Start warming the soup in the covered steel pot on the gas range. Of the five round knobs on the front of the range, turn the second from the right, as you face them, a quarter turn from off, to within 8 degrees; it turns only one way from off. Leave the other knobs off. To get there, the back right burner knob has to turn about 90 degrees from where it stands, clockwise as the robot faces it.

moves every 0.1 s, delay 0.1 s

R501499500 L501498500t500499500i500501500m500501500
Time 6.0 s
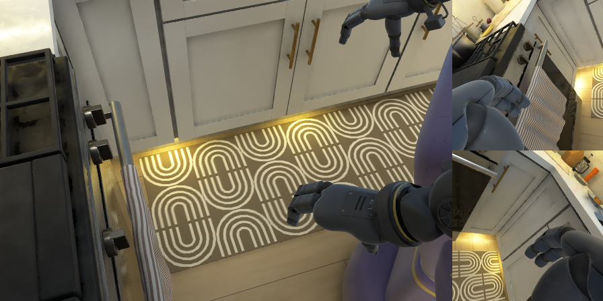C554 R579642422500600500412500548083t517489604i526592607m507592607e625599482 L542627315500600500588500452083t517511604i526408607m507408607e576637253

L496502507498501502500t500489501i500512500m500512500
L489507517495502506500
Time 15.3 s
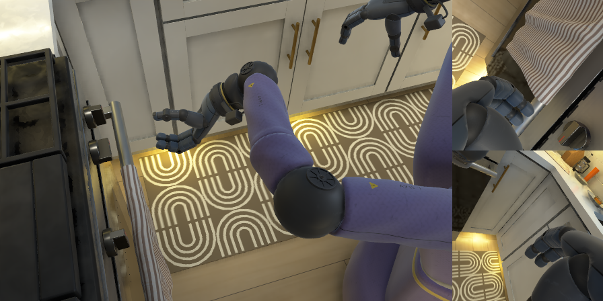C554 R579642422500600500412500548083t517489604i526592607m507592607e625599482 L478661383400496492504400504054t516495606i526425606m507425606e535622321

hold
hold
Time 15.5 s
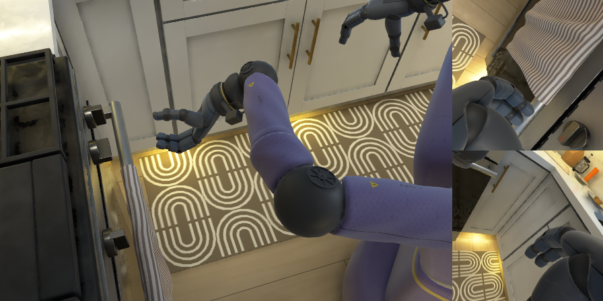C554 R579642422500600500412500548083t517489604i526592607m507592607e625599482 L478661383400496492504400504054t516495606i526425606m507425606e536622321

hold
hold
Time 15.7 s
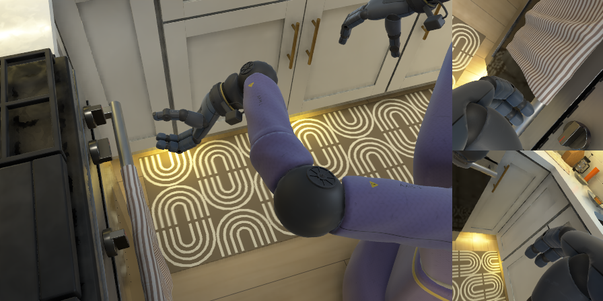C554 R579642422500600500412500548083t517489604i526592607m507592607e625599482 L478661383400496492504400504054t516495606i526425606m507425606e536622321

hold
hold
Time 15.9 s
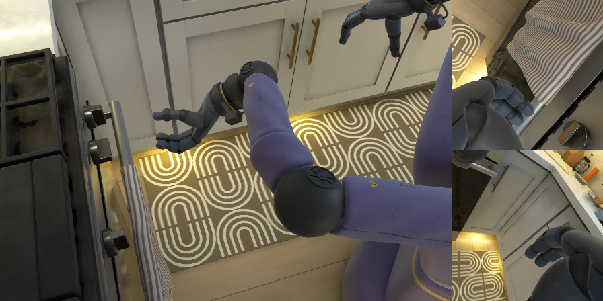C554 R579642422500600500412500548083t517489604i526592607m507592607e625599481 L478661383400496492504400504054t516495606i526425606m507425606e536622321

hold
hold
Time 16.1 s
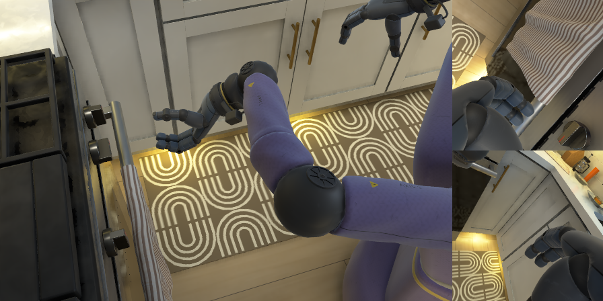C554 R579642422500600500412500548083t517489604i526592607m507592607e625599481 L478661383400496492504400504054t516495606i526425606m507425606e536622321

done
